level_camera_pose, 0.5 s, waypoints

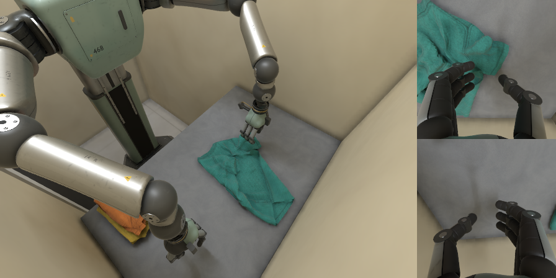R -74 675 79, 9 99 -9, 68 0 74, 35, tips 0 -27 145, 23 25 147, 0 25 146, -23 25 147. L 186 699 509, 2 100 -6, 75 3 66, 45, tips 0 32 145, 23 -30 147, 0 -30 147, -23 -30 147. Base. Camera 785, -1 82 57, 100 2 0
R482669270509599491568500574035t500500500i500500500m500500500r500500500 L547675377502600494575503566045t500500500i500500500m500500500r500500500 B500500500

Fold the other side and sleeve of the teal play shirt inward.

R482669270510599492568499574035m500501500 L547675378502600494575503566045r500501500
